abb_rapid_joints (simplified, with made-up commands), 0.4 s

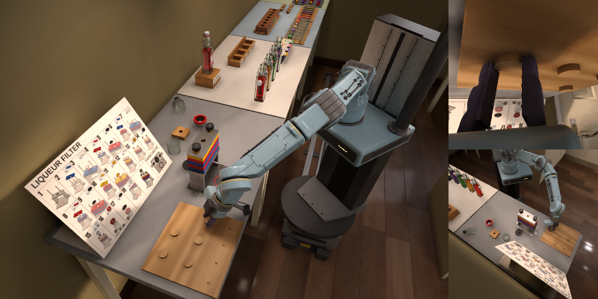R joints -29 74 -33 55 19 43 2, 796 165 874, 40 -9 -91, 19 98 -1, 25. Torso joints 586. Base. Camera 1024 636 1689, -37 -62 -69, -87 50 1
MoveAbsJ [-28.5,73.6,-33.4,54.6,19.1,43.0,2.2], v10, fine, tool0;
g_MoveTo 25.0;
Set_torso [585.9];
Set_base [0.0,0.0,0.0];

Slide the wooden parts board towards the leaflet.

MoveAbsJ [-24.1,77.5,-34.0,44.1,17.0,48.8,1.4], v150, fine, tool0;
g_MoveTo 16.4;
Set_base [-0.1,0.0,0.0];
